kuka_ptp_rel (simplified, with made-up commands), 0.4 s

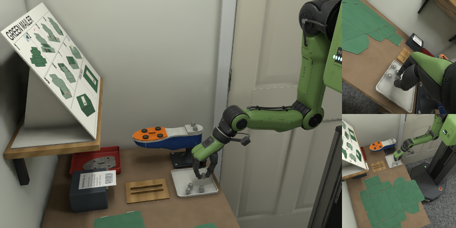R joints -12 3 114 -66 4, 419 -172 837, 0 0 -100, 100 -5 0, 4, tips 15 33 124, 16 60 125, 6 44 66, -10 41 58. Torso joints 794. Base. Camera 776 566 1494, -28 -84 -46, -95 31 0

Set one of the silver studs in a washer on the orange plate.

PTP_REL {A1 9.29, A2 4.24, A3 5.55, A4 -15.60, A5 7.42}
GRIP(0.0)
SET_middle({middle_x 0.1, middle_y 1.1, middle_z -1.5})
SET_ring({ring_x -1.0, ring_y 0.8, ring_z -0.8})
